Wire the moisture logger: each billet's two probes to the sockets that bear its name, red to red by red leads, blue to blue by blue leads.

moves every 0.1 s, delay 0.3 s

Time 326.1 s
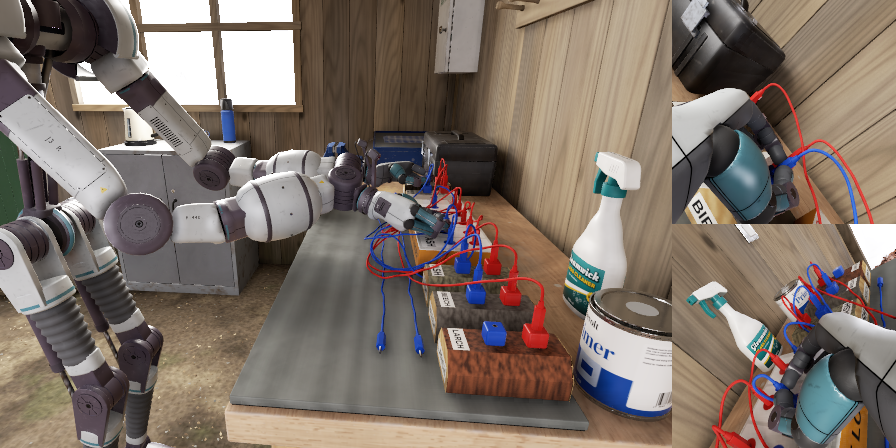C519 R559572456594534504505500400000t528546634i527571637m509556579e405564432 L567570540572520433432500427000t527454634i527430636m509444579e398567579

R500505500t500524485i505477484 L500503499t501482490i504516490
Rt500517489i504483488m500499503 Lt500494497i501506497
Rt498504496i501496495m499500507 Lt500501500i500501500
Rt497494499i500506498m499499512 Li500499500
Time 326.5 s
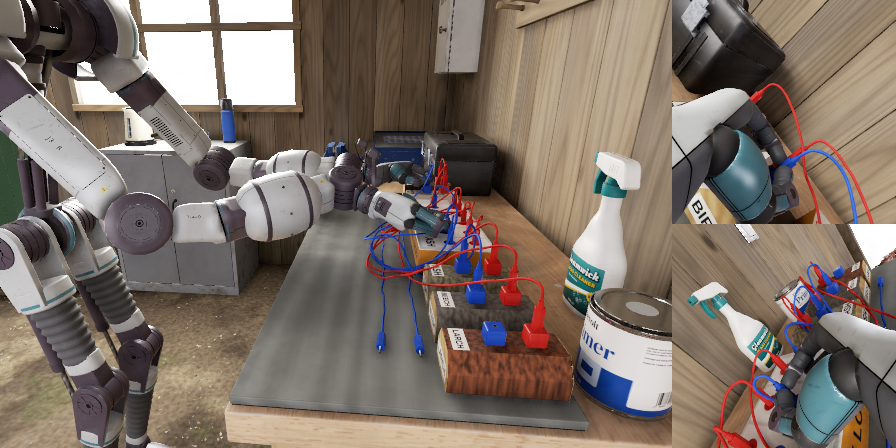C519 R559572456594533504504500400000t527546634i527571637m509556579e405564432 L567570540572520433432500427000t527454634i527430636m509444579e398567579

Rt496492500i499507499m499499511 Lt500501500
Rt497492501i499507500m500499508 Lt500501500i500498500
Rm500500504 Lt500503500i500496500
Rt500499500i500501500m500501503 Lt499508500i499492499m500501504
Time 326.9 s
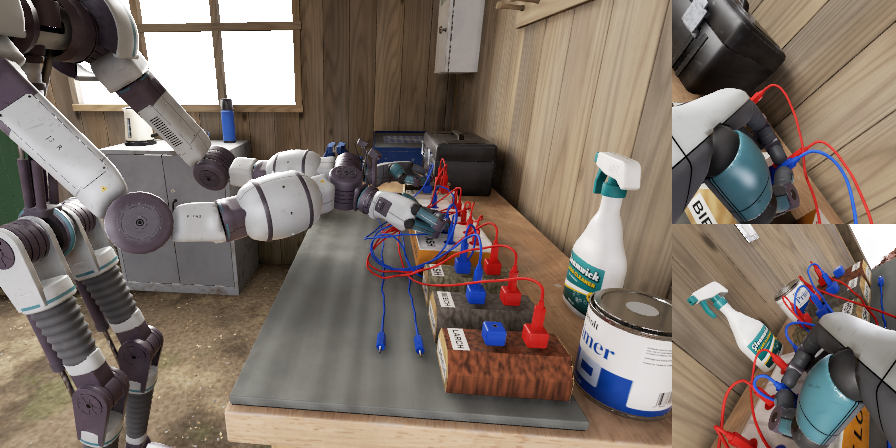C519 R559572456594534504504500400000t526544633i527573635m508555588e405564432 L567570540572520433432500427000t527456634i527429636m509444579e398567579

Lt498508500i499492499m500502509
R500503499i500499500 Lt498504500i499496500m500502509
R500501499 L500500500t498500499i500500501m500501509
R501492499 L500488500i500502500m500500506
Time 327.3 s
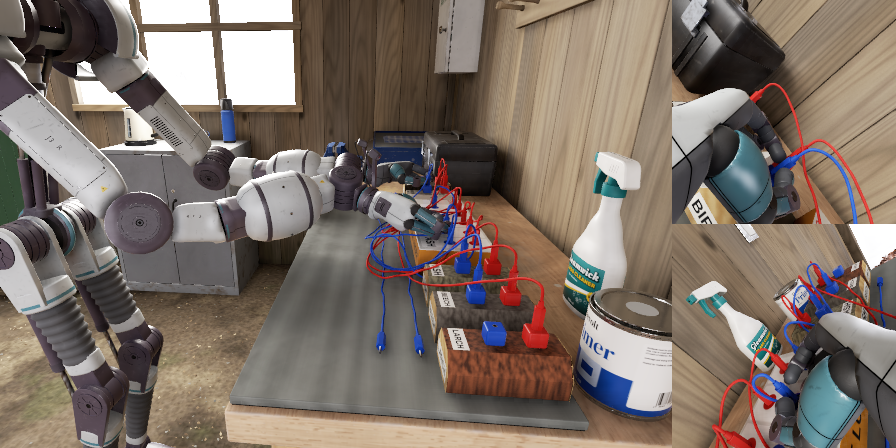C519 R559572456594534504504500400008t524538634i526579635m508554593e405564432 L567570540571521433432500427008t526462634i526422635m509445583e398566579

R501484499 L499478499t499498500
R500486499 L499482499t500499500
R499497500m500500499 Lm500500501
hold
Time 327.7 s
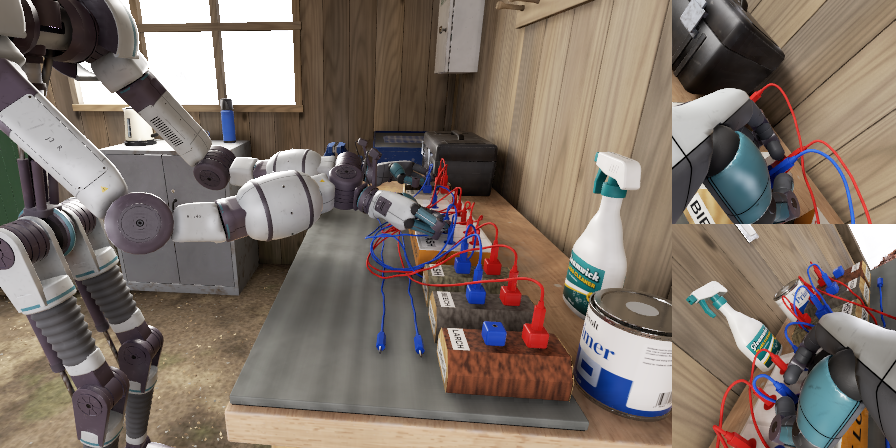C519 R559570456594534504504500400008t524538633i526578635m508555594e405564432 L567567540572521433432500427008t524462633i526422636m509446591e399566580

Rt500501500i500498500 Lt500499500i500502500
Rt500505500i500495500 Lt500496500i501505500
R500501500
Ri501495500 Lt500496500i501505500
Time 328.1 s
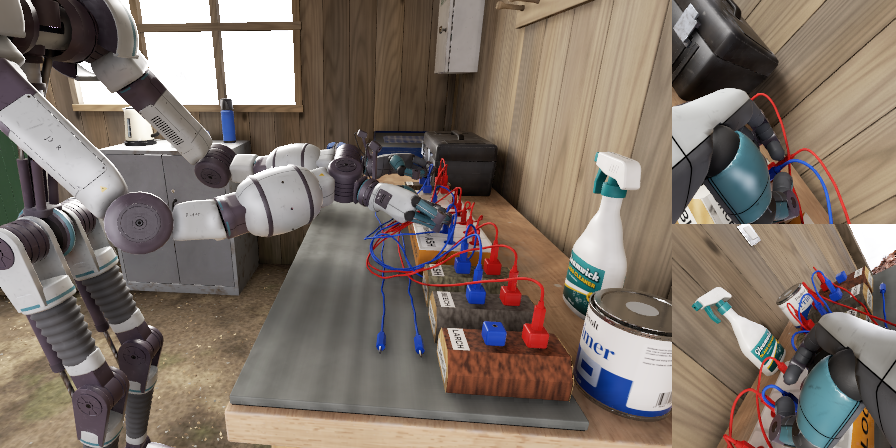C519 R559567456594534504504500400007t524538633i526578635m508555593e405564432 L567564539572521433432500427007t524461633i526423635m509446593e399565581

Rt500503500i501495500 Lt500497500i500505500
Rt500503500i501495500 L500501500t500497500i500505500
Rt500503500i500495500 Lt500497500i500505500
Rt500504500i500495500 Lt500496500i501505500
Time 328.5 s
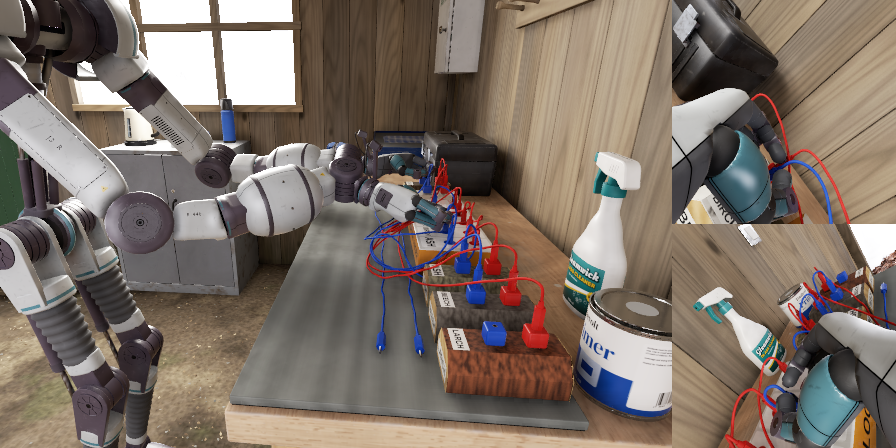C519 R559567456594534504504500400000t524543634i527573635m508555593e405564432 L567564539571521433432500427000t524457633i527428635m509446593e399565581

Rt500504500 Lt500496500i500501500
Rt500500499i500499499 Lt500496500i500499500
Rt501505497i501495497m500500498 Lt500498498i500504498
R501503500i501494497m500500496 L501503499t501498498i501505498m500500498
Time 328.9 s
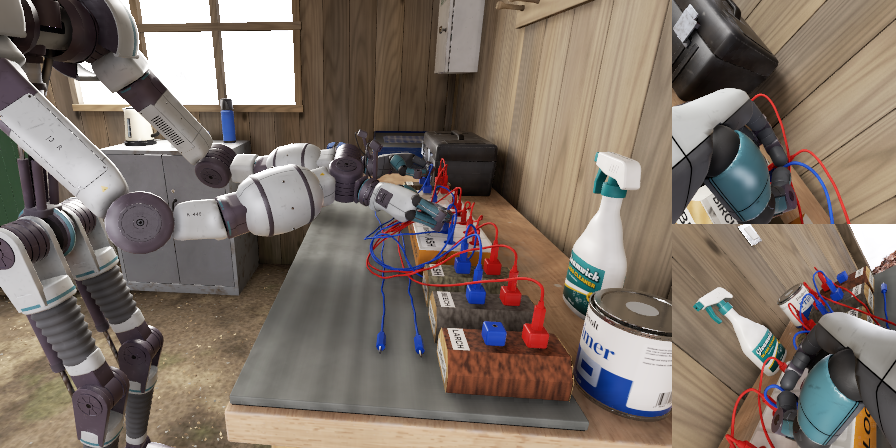C519 R559567456594534504505500400000t524546634i527567636m508555593e405564432 L567564540572521433432500427000t524453634i528433636m509446593e399565581

R502505500t500506497 L501505499m500500497e501498502
R502506500t500507497i501494497m500500496 L501506498t500497498i501505498m500500497e501498502
R501508500i501493497 L502507498m500500497e501501499
R501509499t500508497 L502509499t500496498i501505498e500503497
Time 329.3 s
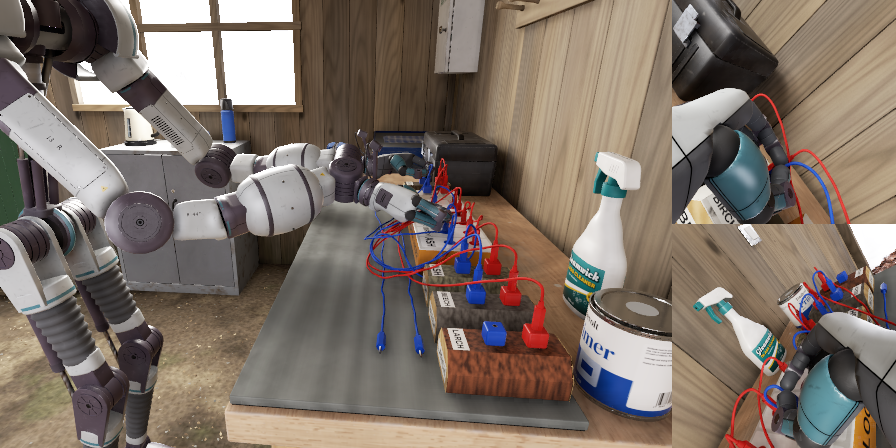C519 R560567456594534504505500400000t525546633i528566636m508555590e406563432 L567564539572521433432500427000t525453633i528433635m509446591e399565581

R501511498t500508496i501492496m500500499 L501511500t500495498i501506497m500500498e499503498
R501511498 L501512500e498503498
R500512499 L501513500t499494498i501507497m500500499e497504498
R500513500t499510496i502491495m500500498 L500512499e497505497
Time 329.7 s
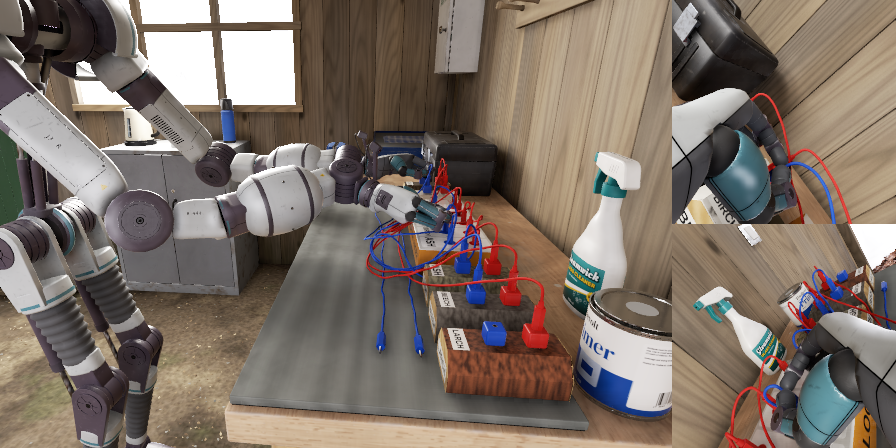C519 R559568456594533504505500400000t526546633i528566636m508555588e406563433 L567564540572520433432500427000t525453633i528434635m509446588e400564581

R501515500 L500513498t499493497i501508496m500500499e496505497
R502515500t499511495i502490494 L501514498t498492496i501509495e497505496
R503514500 L502514497e498505496
Rt499512494i502489493m500500499 L502514498t499492495i502511494m500500499e498505497
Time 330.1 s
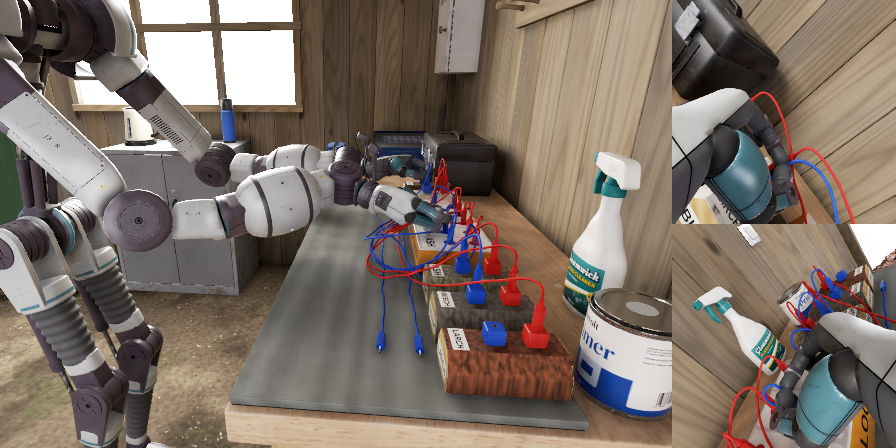C519 R559568456594533504505500400000t527547633i528566636m508555586e406563433 L566565540572520433432501427000t527452633i528432636m509446587e399564581

R502515499 Le497505498
Ri502488493m500500499 L503514499t499491495i502512494m500500498
hold
Rt496513493i497487493m500500499 L503512499500500501500t498490494i500513493
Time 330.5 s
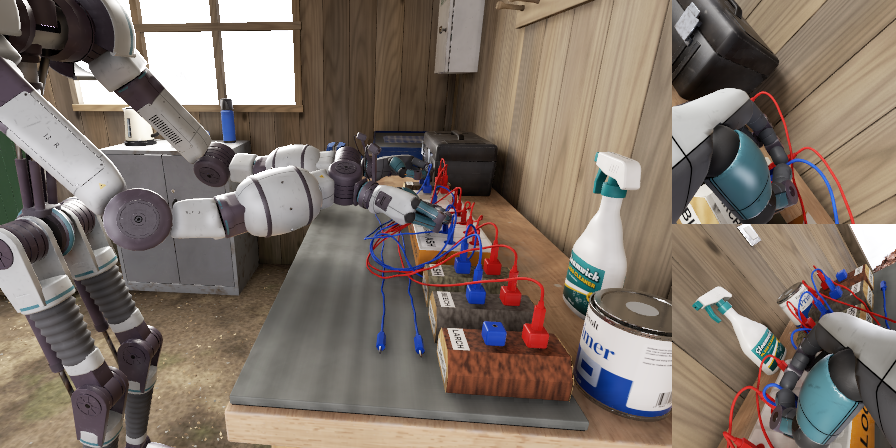C519 R559569456594533505505500400000t529548633i531566635m508555585e406563433 L566565539572520433432501427000t528452633i529432636m509446586e399565581

hold
hold
R504512498t497515492i499485491m500500499 L504513498t499488493i502514492m500499499
R505514498 L505514498
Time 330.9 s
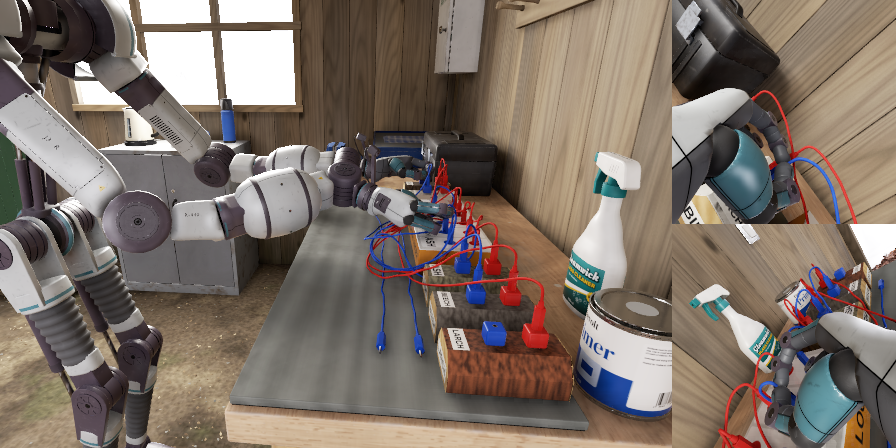C519 R559569456594533505505500400000t529548633i531567635m508555584e405564433 L566565539571520433431501427000t527452633i529432636m509446585e400565581

R504514497t499516491i502484490m500500498 L504515499
R503514497 L503516501t499491495i502511494
R502515498 L502516501t499494497i502509496
R501517500 L501516500t498496499i501506498m500501502
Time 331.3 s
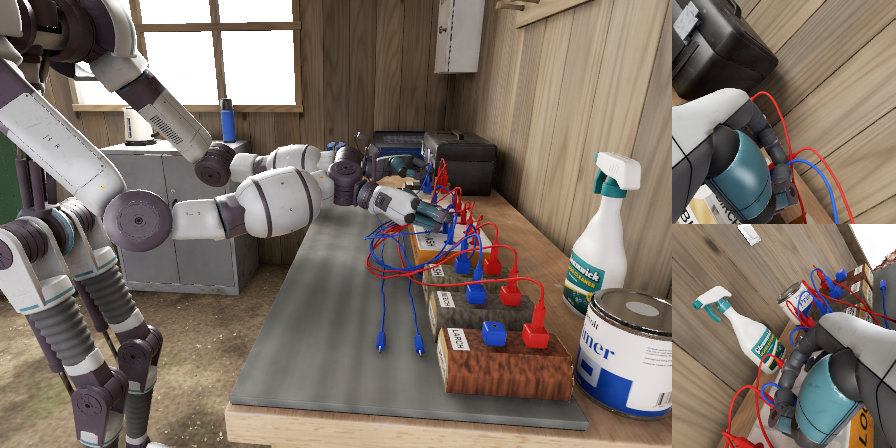C519 R559569456594533504505500400000t528548633i530567635m508555583e406563433 L567565539571520433431501427000t527452633i527433635m509445584e400564581

R501517501t500513494i503487493 L501516499t498498499i501505498m500501503
R502517501t499510495i502489494m500500501 L501516497
Rt499507497i502492496m500500502 L502516498
R502517499t498505498i501494497m500500503 L503516499t498497499m500500502
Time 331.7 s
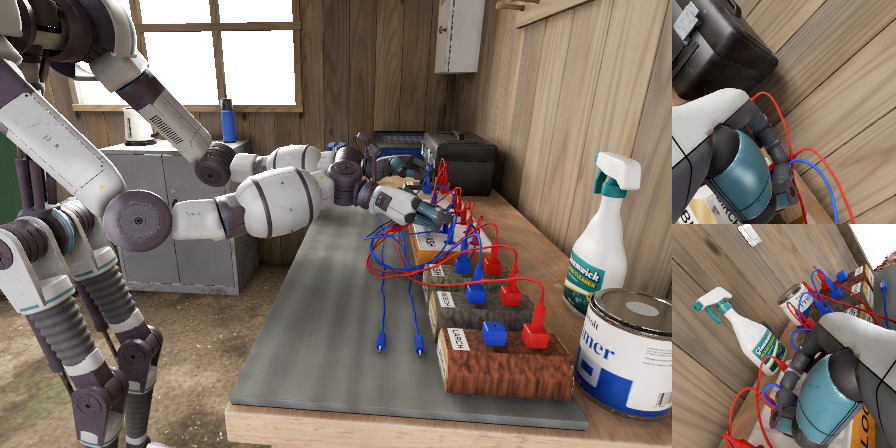C519 R559568456594533504505499400000t527547633i528567635m509555582e406563433 L567565540571520433431501427000t527452633i528433636m509445585e400565581

Rt498503499i501496498m500500504
Lt498496498i501507497m500500501
Rt498504498i501495498m500500503
Lt498495498i501508497m500500499
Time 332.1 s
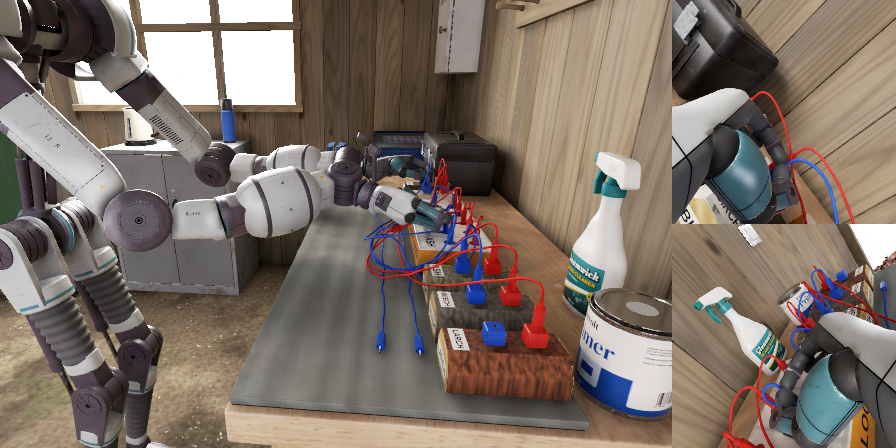C519 R559568456594533504505500400000t527547633i528567635m509555585e406563433 L567565539571520433431501427000t527452633i528433636m509446588e400565581

R503516499t498506498i501494497 Lt498494497i501508496
R503512499i500493497m500500499 L503512499t498493497m500500498
R503508498 L503508499i501508496
R503507498t498504498i500497498m500499500 Lt498496498i500505497m500500501
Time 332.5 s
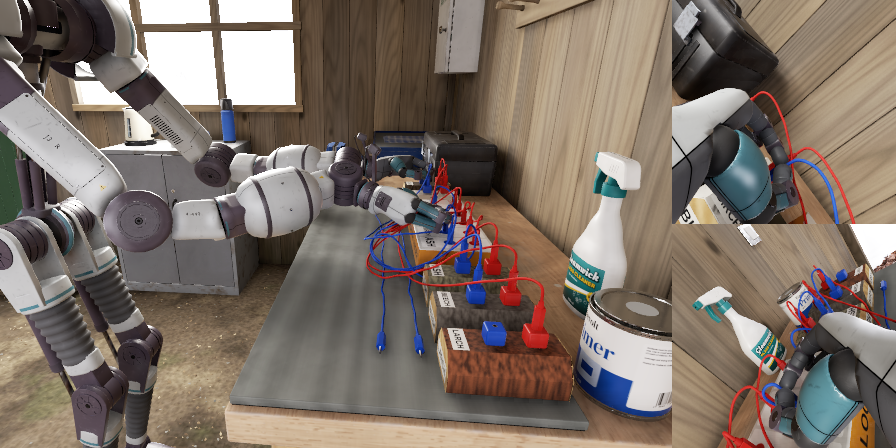C519 R559569456594533504505500400000t527547633i529567635m508555588e406563433 L567565540571520433431501427000t527453633i528433636m509446587e400565581

Rt498499499i500503499m500500503 L503508500t497502500i499498499m500500504
Rt498495500i499508500 Lt498505501i499493500m500500506
Rt497495501i498508501m500500505 Lt498506501i499492500m500501504
Rt497495502i499506501m500500504 L501508499t497506501i499493501m500500503
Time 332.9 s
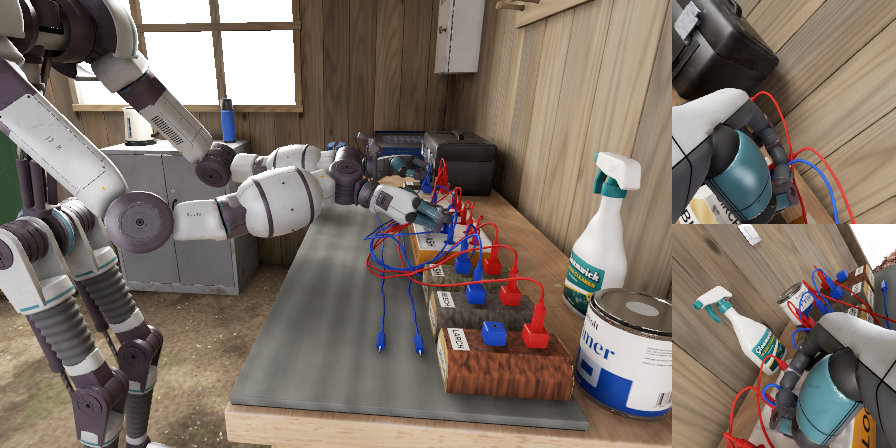C519 R560568456594534504505500400000t527547633i528567635m509554588e406564433 L567565540571520433431500427000t526453633i528433635m509446588e400565581

Rt497496501 Li499497500
Rt498497501
Rt499497500 Lt499501500
Rt499497500i499501499 Lt500501500i500499500
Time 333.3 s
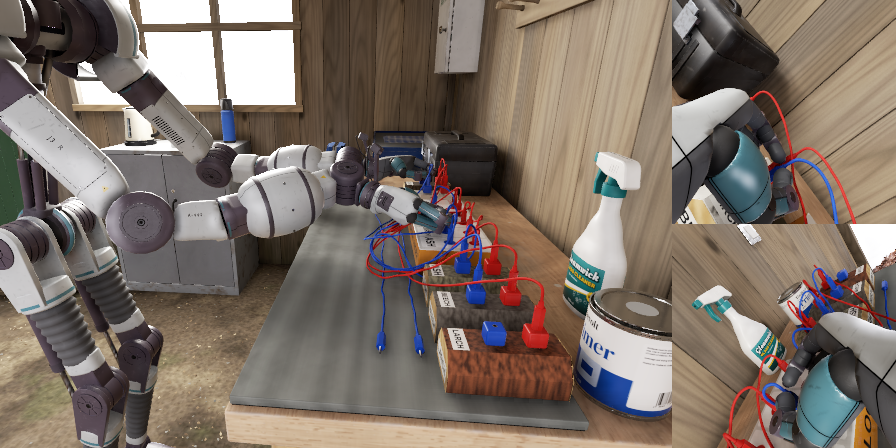C519 R560568456594534504505500400002t524542633i527575636m509554592e406564433 L568565539571520433431500427003t524459633i527425635m509446592e400565581

Ri500501500
R495506500t501500500 L496507503t501500500
R490504500t501501500i500501500 L492505507i500499500
R484500500t501502500e489508493 L488502511
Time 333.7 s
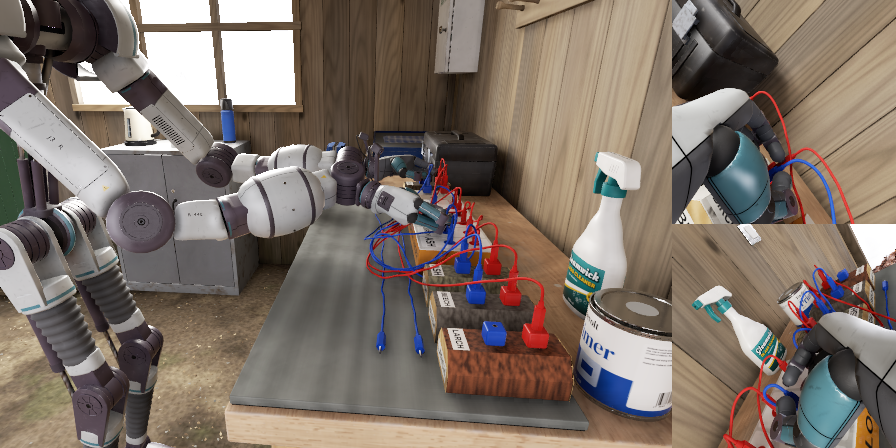C519 R560569455594533504504500400006t523538633i526576635m509554593e406563433 L568565539571520433432500427005t523460633i526424635m509446593e400565581

R481495500e487509491 L485498513
R482488497499499501500e489508490 L485494513502501501500
R486483494498498503500e491505488 L487489512504502502500
R487480489494495506500e493503478 L488488511508504503500
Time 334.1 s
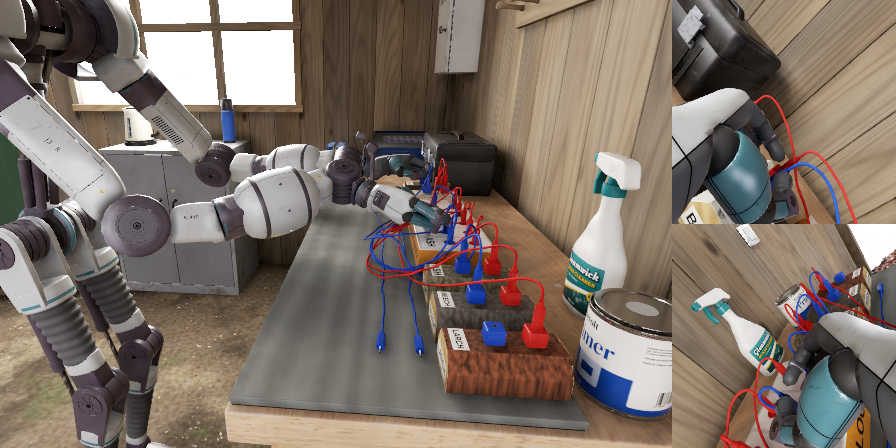C519 R555566455594534504505500400006t524539633i527577635m509554593e402566430 L563564543571520433432500427005t524460633i526423635m509446593e396565586

R485480484491491509500t500501500i500498500e496498459 L487490512513506505500t500498500i500502500
R484484479489489511500t500502499m500500499e498493446 L486494513515506506500t500498499i500502499m500500499
R485484475489489511500t500501500i500499500m499500500e498490447 L486492513515506505500t500499500i500501500m500499500
R485490473489489512500t500501499i500499499m500500499e494491453 L486497513516507506500
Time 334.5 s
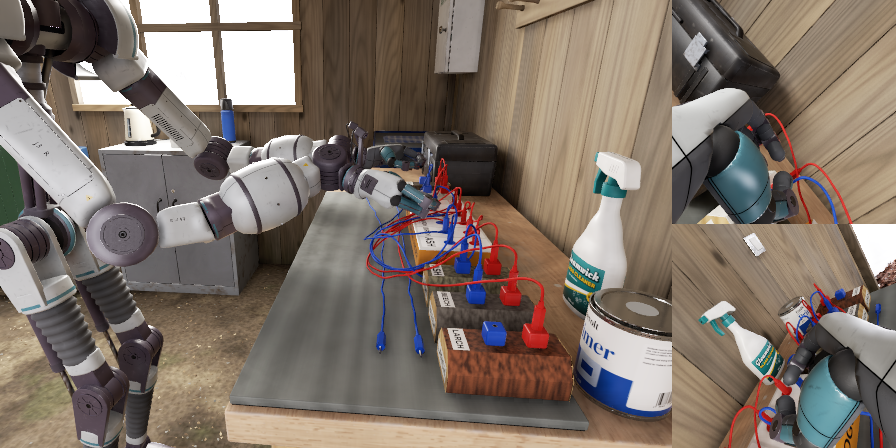C519 R549557452592539507510494401005t524540633i527577635m509554593e399567419 L559558548568528433429505430005t524460633i526423635m509446593e394556602

R486492472489489512500t500500501i500500501m500500501e492491455 L486498514516507506500
R487492471489489511500i500500501e492488455 L486497515515507506500
R487495470489489511500e492486455 L486500514515507506500
R487496469489489511500e491484456 L486499513515507505500
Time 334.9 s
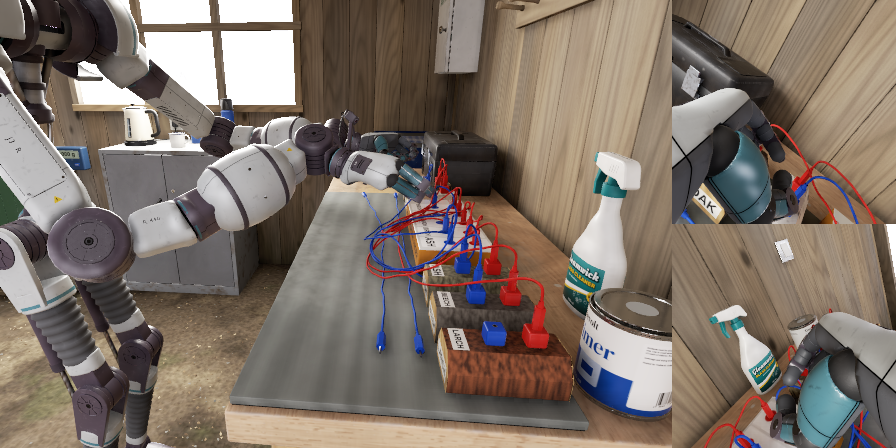C519 R541550440581557513530479407003t524541633i527575635m508554592e398563398 L551555555559551437422516440004t524459633i526424635m509445593e394539620

R487497468490489511500t500500499i500500499e491482457 L486500513515506505500
R487499467490490511500e490480457 L487501513515506506500
R487502467489490512500e490478459 L487503513515506506500
R488501467489489512500e489476461 L487501512515507506500
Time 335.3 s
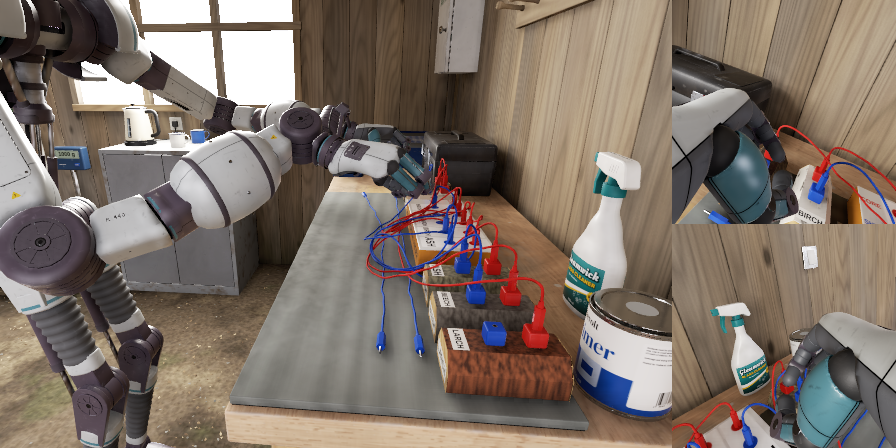C519 R536548429570570514546471416004t524541634i527575636m508554593e394556379 L546555560550566444416521450004t524459633i526424635m509445593e394524631

R488502467490489511500e489475462 L487503513515507506500
R488504467490489511500 L487504513515506505500
R488506467489489511500 L487506511515506505500
R489504467489490511500 L488504511515506505500
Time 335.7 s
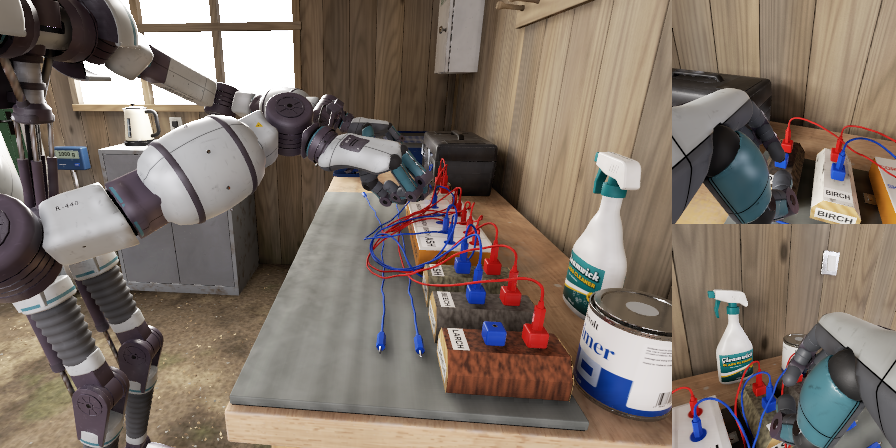C519 R529548413554583511565466432004t524541633i527575635m508554593e390546362 L539556567539582458410524464004t524459633i526424635m509445593e393512637

R489507467490490511500 L488505512515506506500
R490510468490489512500e490474474 L488507511515506506500
R490510469489489511500e491474476 L488508510515506506500
R490510469489490511500e491477480 L489508510515506505500
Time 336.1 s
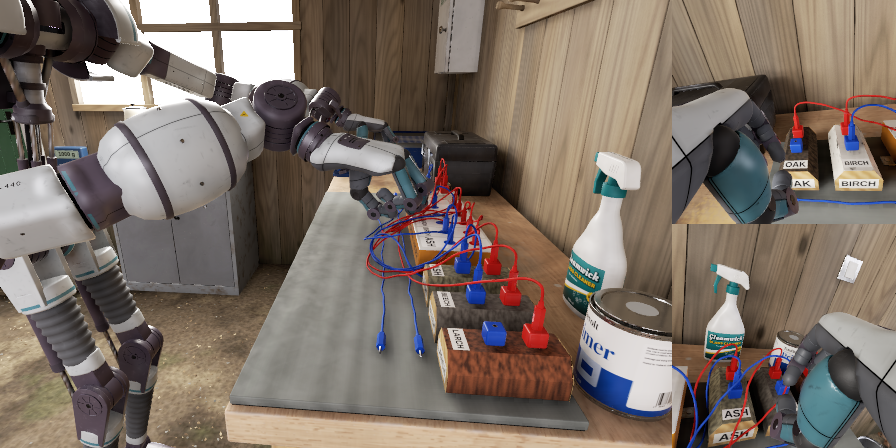C519 R524551398539592503580468449004t524541633i527575635m508554593e385536349 L533558573529592475406524478004t524459633i526424635m509445593e393506640

R490514470490490511500e492480483 L489509511515506505500
R492514471490489511500 L490510510515506505500
R491516473489489511500 L490511509515506505500
R492519474489490511500 L491513508515506506500
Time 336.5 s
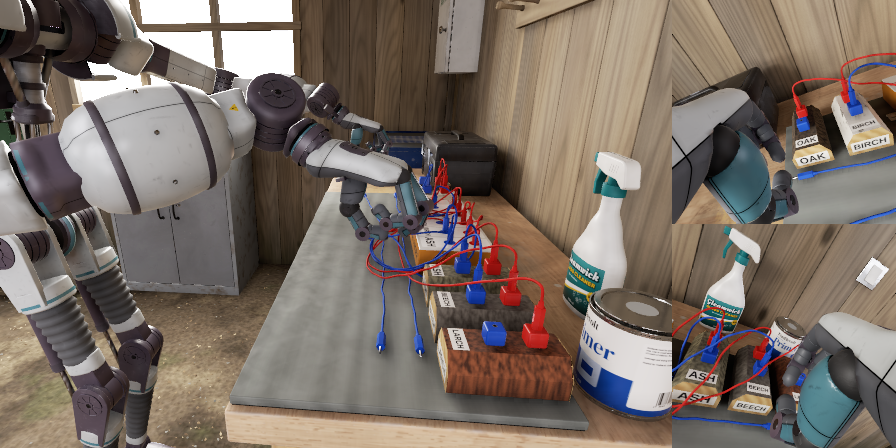C519 R519556384524597492591475467004t524541633i527575635m508554593e381526340 L527562579521598495402520492004t524459633i526424635m509445593e393502641

R493521477490490511500 L492513508514505505500
R494525480492492509500 L493516506513505505500
R496527485494494506500 L494517505511504504500
R497524491496496503500 L496515504507502502500
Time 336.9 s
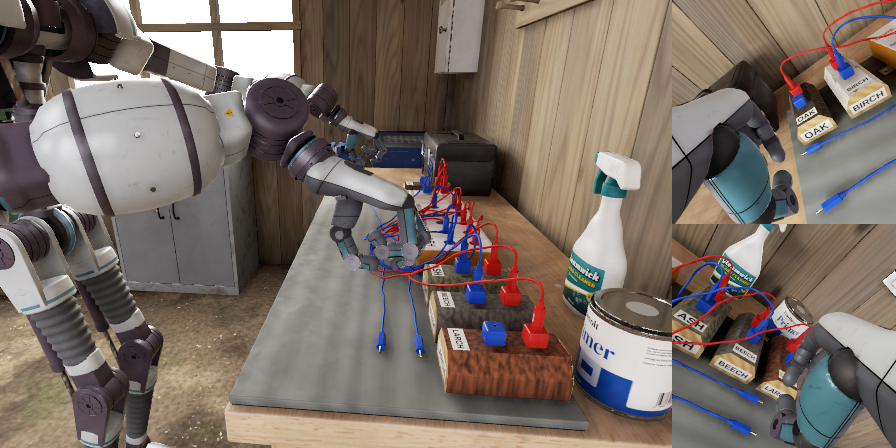C519 R515564372511597479598486486004t524541633i527575635m508554593e379520336 L523566583514598515401513504004t524459633i526424635m509445593e394502641

R498517496 L497514502
R499509499500500500500 L499509501
hold
L500500500
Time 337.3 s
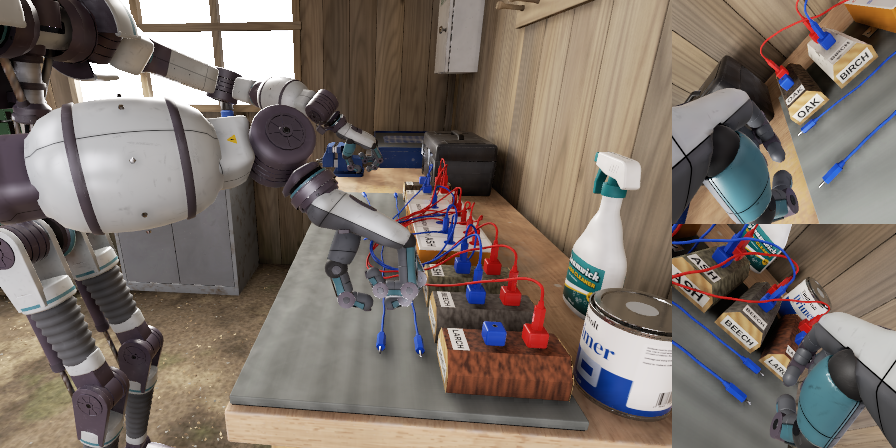C519 R514574367507596473599491493004t524541633i527575635m508554593e378521336 L521573585511596525401509509004t524459633i526424635m509445593e395504640

hold
L500501499
R501502502 L500503498
R502505505501501500500 L500506496499499501500
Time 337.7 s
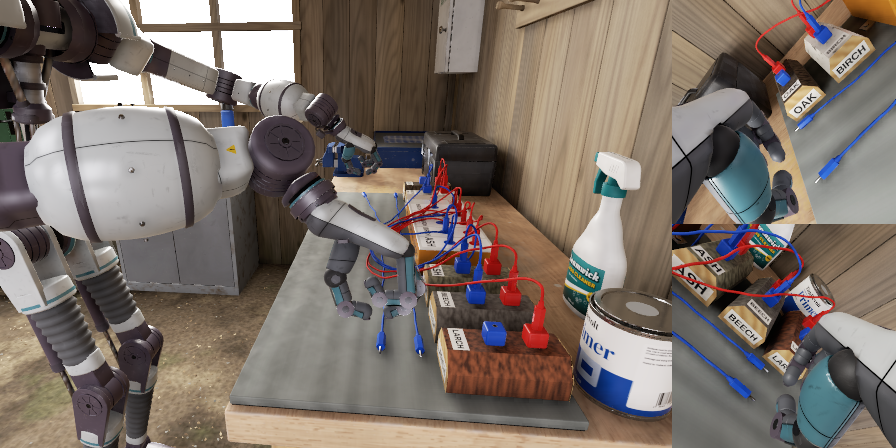C519 R514574367507596473599491493004t524541633i527575635m508554593e378521336 L521574586511596525401509509004t524459633i526424635m509445593e395504639

R503510509503502501500 L501512492497496501500
R504515512505502501500 L502517489495493501500
R504518512506502500500e504507506 L502520488494492501500
R503519512506503500500 L502521488494491501500e508511491
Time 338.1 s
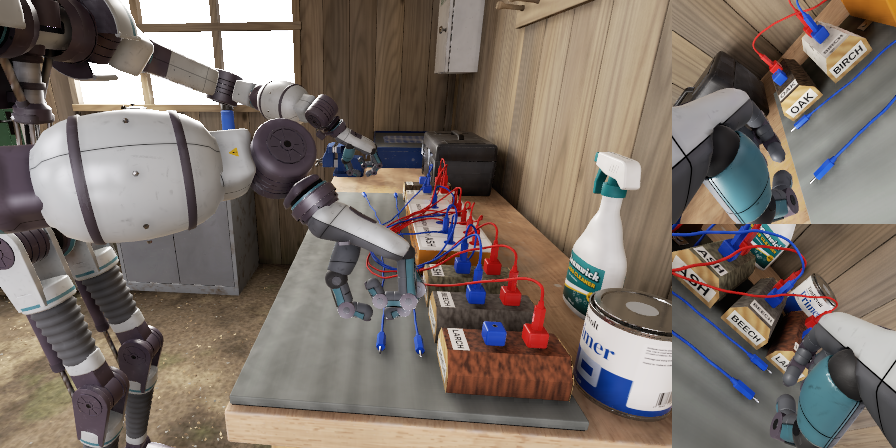C519 R514577371506597476599492491004t524541633i527575635m508554593e379523338 L521577583509597522400508505004t524459633i526424635m509445593e396506638

R503518510505503500500 L501520491495492501500
R502519508504502500500 L501519494497494500500
R501515505 L500516496
R500512503 L500513498
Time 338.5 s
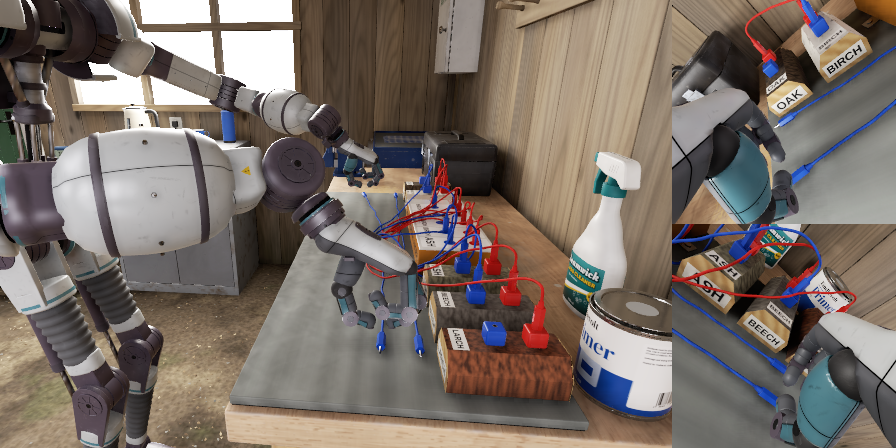C519 R516585375504599483599493487004t524541633i527575635m508554593e381527341 L522585578505599516400507493004t524459633i526424635m509445593e400511634

R500508501 L500509499500500500500
R500505500 L500506499
hold
R500503500
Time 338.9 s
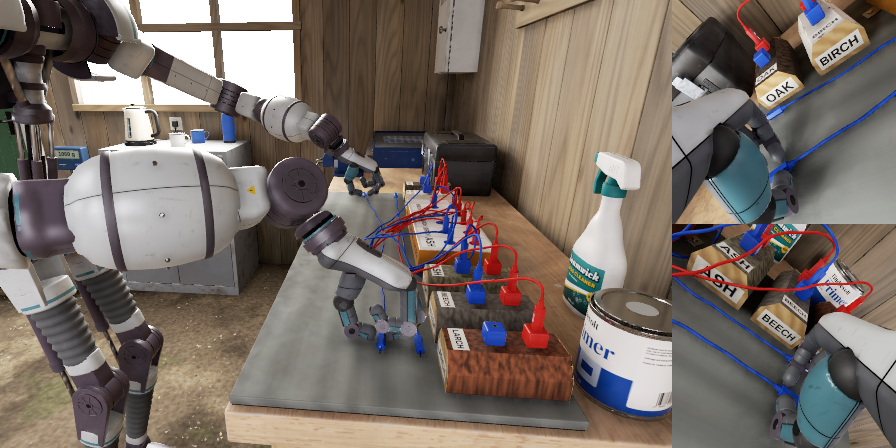C519 R516590377505599485599493486004t524541633i527575635m508554593e381529342 L522591577505599515401507490004t524459633i527424635m509445593e400514632

Ri500500501
R500502500
Rt500501501i500499501 Lt500499500i500502500
Rt500504501i500496501 Lt500496500i500505500
hold
Rt500504500i500495500 Li500504501
Rt500499500i500500501 Lt500501500i500500501
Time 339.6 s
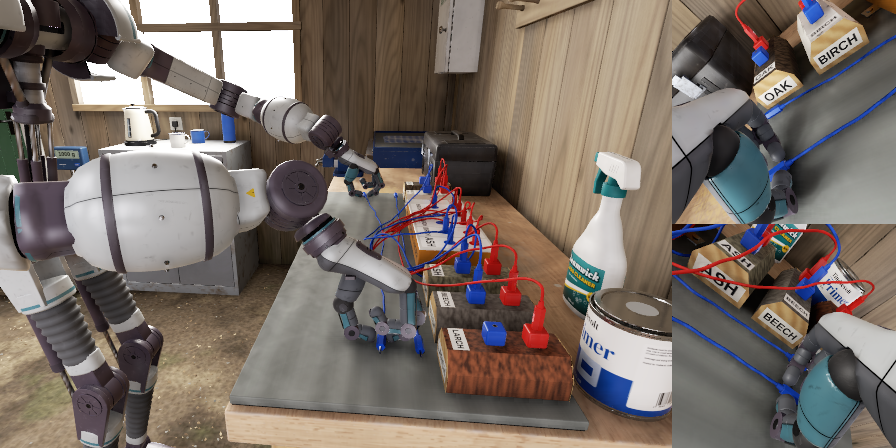C519 R516590377505599485599493486003t524541633i527575635m508554593e381530343 L522591577506599514401507490003t524459633i527425635m509445593e400514632

Rt500501499i500498499m500500498 Lt500499499i500501499m500501498
Rt501502498m500499496 Lt501498499i501502499m500501496
Lt501497499i501503499
Ri501497499m500500496 Lm500500496
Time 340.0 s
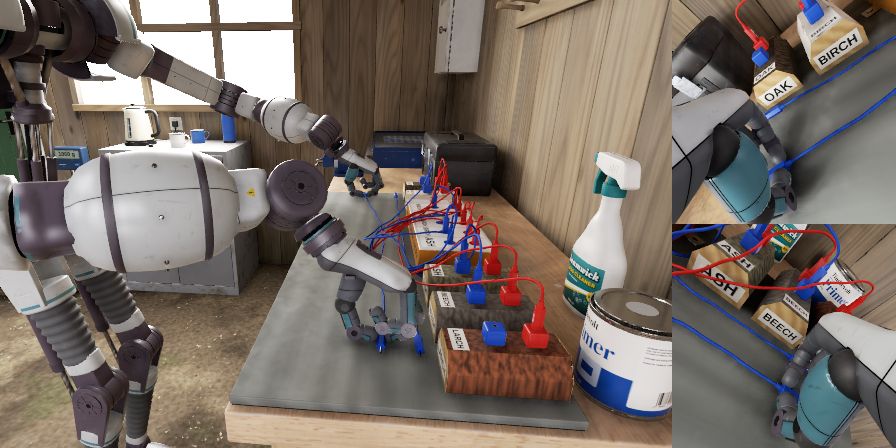C519 R516590377505599485599493486000t524544633i527572635m508554593e381530343 L522591577506599514401507490000t524457633i527428635m509445592e400514632

Rm500500496 Lm500500496
Ri500497500m500500496 Lm500500496
Rm500500496 Lm500500496
Rm500501498 Lm500499499
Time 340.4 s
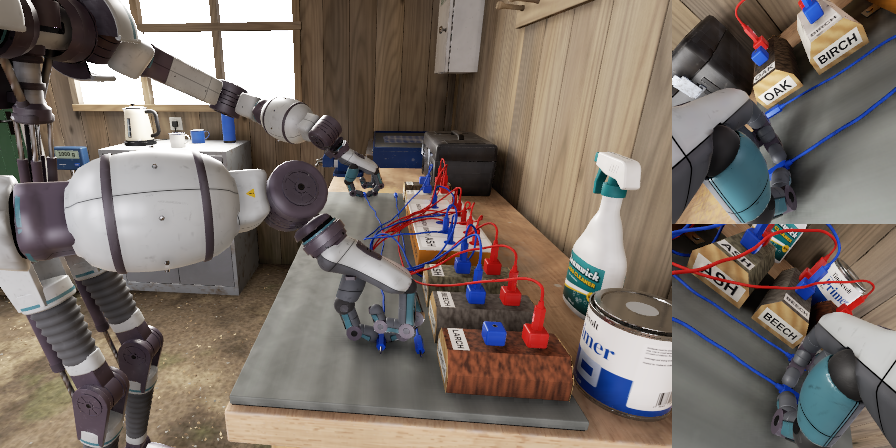C519 R516590377505599485599493486000t524544632i527572634m508554589e381530343 L522591577506599514401507490000t524456632i528428634m509446588e400514632

Rm500501501 Lm500500502
Rt500503499m500500503 L499501500m500500503
R500500500 L499500500m500500503
R499497500m500500502 L500496500
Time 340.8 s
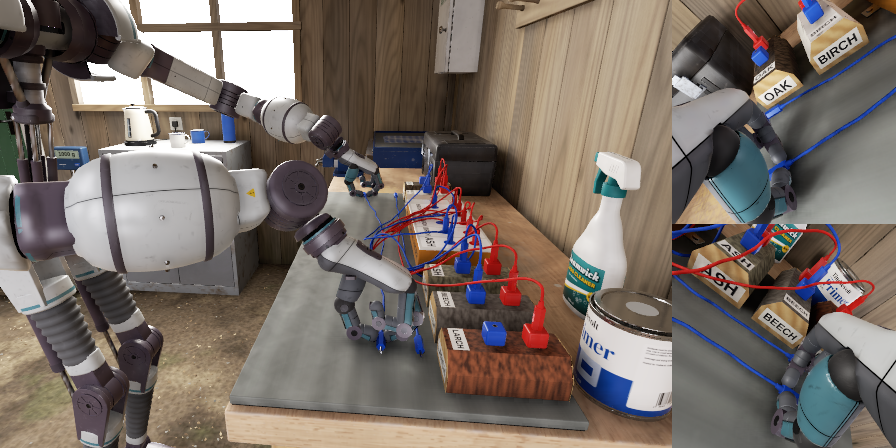C519 R516590377505599485599493486000t524544632i527571635m509555585e381530343 L522591577506599514401507490000t524456633i528428634m509445585e400514632

R500492500 L500491500m500500502
R501484505i501497499m500500501 L501483500t501497499i500503499
R502478513501500500500t501503500 L501477501499500500500
R503473525505503497500i501496498 L502471503494497498500t500496499i500504499m500500499
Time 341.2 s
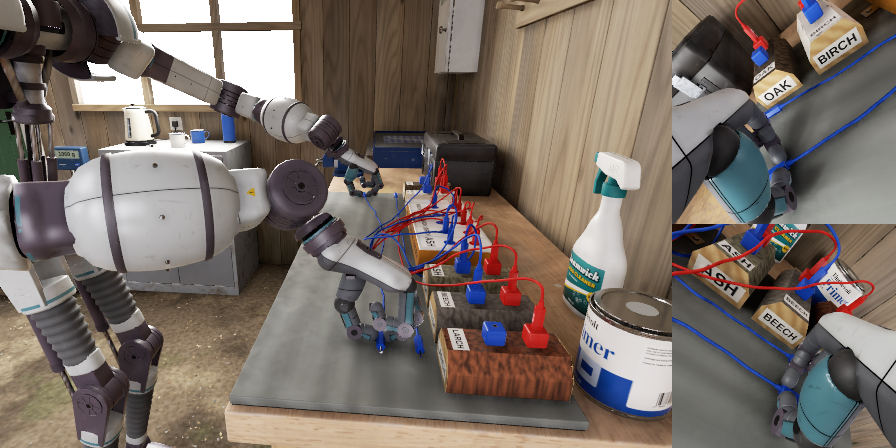C519 R516589377505599485599493486000t524545632i527571635m509554587e381529342 L522590577505599515401507490000t524456633i528429635m509446588e400514633

R504469534508506494500t501504499e505502505 L504467504490494495500t501495498i501505498
R504471539511508492500t501505498i501495497e505506507 L506469506487493493500
R505473540512508491500i501494497m500500499 L506473505486493493500t501494498i501506497m500500499
R505481541513508491500t501506498m500500498 L507479506486493493500i501507497m500500499e489492510
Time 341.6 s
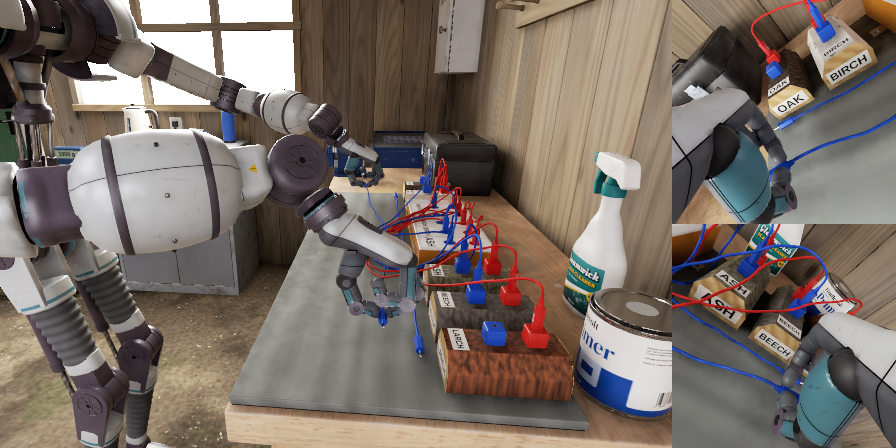C519 R517579384508599490598491482000t524545633i527571635m509554588e383529343 L523579577508599509401509487000t524455633i527429635m509446588e398509636

R507481541513509491500i501493497 L509479505486493492500t501493497m500500498
R507484542513509491500t501507497i501493496m500500497 L509482506486492492500t501492497i502508496m500500497
R507486543513509490500t501508497i501492496 L509485506486492492500t501491496i502509495m500500496
R507489542513509490500t501508496i501491495e505523526 L510487507486492493500
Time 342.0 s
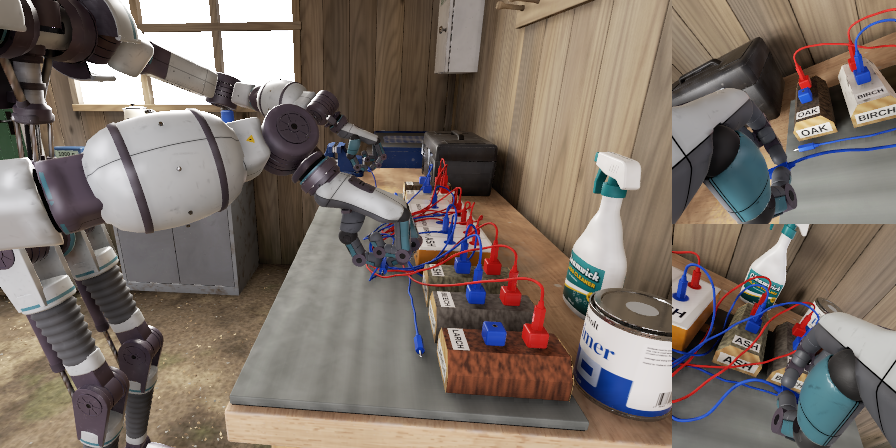C519 R520566405522597509592482466000t524546633i528571636m509554587e385535349 L527566579520597488405517472000t524455633i527430636m509446587e393506640

R508491542513509490500t501509496e506523528 L510488507485493492500t501491496i501510495m500499497
R509491541513509490500i502490495 L510490506486493492500
R508496541513509491500t501510495i502490494 L510494506486492493500t501490495i502511494m500499497
R509495540513509490500i502489494 L512492505486492492500
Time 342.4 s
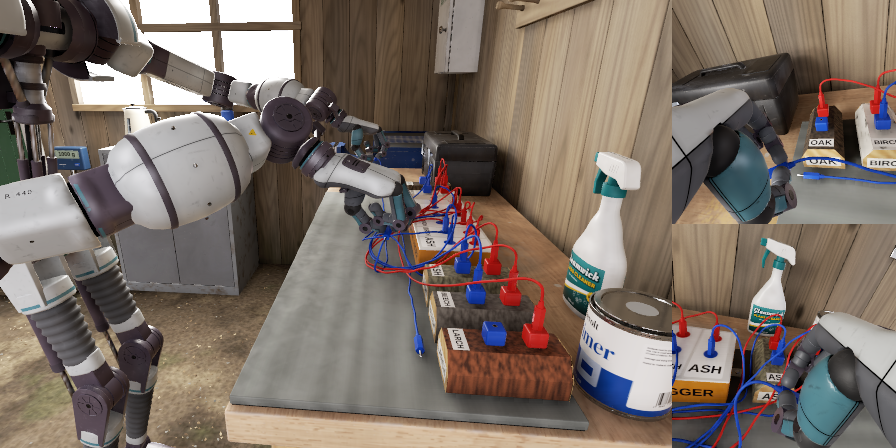C519 R524559424538589524583478450000t524546633i527571636m509554584e388545360 L532558581534590471412520457000t525454633i528430636m509445583e389506642

R509496539513509490500e503526539 L512494505486492492500m500500498
R509498538513509490500t502511495i503488493e502525540 L512497505486492492500t501489495i501512493
R509499537512509490500e501525543 L513497505486492492500t501487494i501513492
R509501536512509490500e500524545 L513499504486492492500t501489495i502512493m500500499
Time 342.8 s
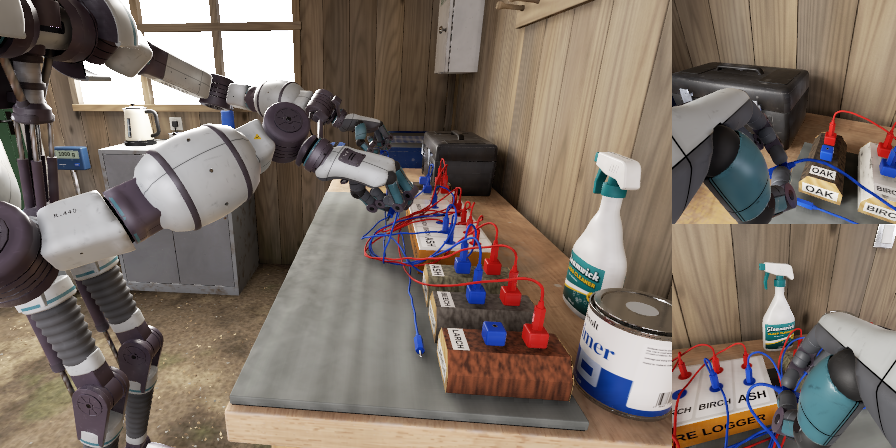C519 R528556439552579533574479436000t524546633i527571636m509554584e390557376 L536555582546579460418519445000t525454633i528430636m509444580e387511641

R510502534513509490500t501512494i501487492m500501499e498522547 L513500504486492492500t502486493i503514491
R511504532513509490500e497520548 L513502504486492492500t502489495i503512493
R512505530513510490500t502513493i501486491e498517546 L514504503486492492500t502486493i503514491
R512509527513510490500e503509533 L514508503486492492500t502485492i503515490
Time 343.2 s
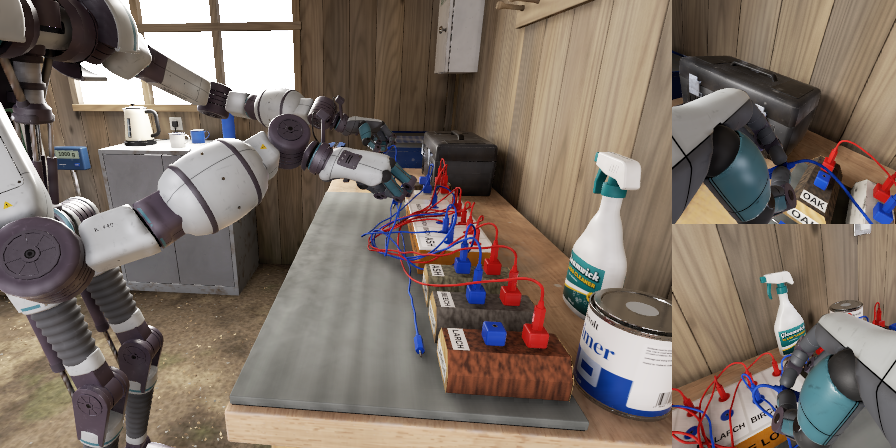C519 R533555457568561540560484422000t524546633i529571636m509554584e390567395 L543553584561562450429514431000t524454633i527430636m509445579e386520638

R513510524513509490500t502514493i503485490m500500499e508501520 L515509502486492492500i502516490
R514510516512509490500t503515493i504484490e509498515 L515510501487492492500t502484491m500500501
R513512511511508492500t502513494i503485491m500500497e505501519 L513513500489493493500i500517489
R509512506508505494500t502509496i503489494m500500496 L509512500492494495500t502483491m500500502
